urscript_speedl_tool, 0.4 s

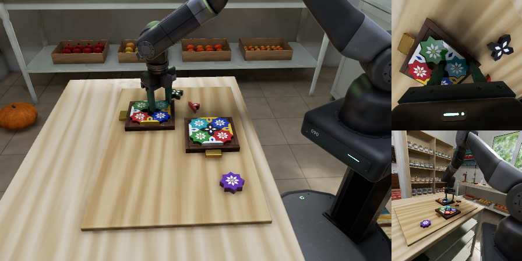R -111 523 845, 1 100 0, 66 0 75, 62. Base. Camera 566, 1 60 80, 100 -1 0

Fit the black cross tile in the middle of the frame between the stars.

speedl(in_tool([0.000, 0.000, 0.000, 0.00, 0.00, 0.00]), a=5)
rq_move(78)
set_base([0.000, 0.000, 0.000])
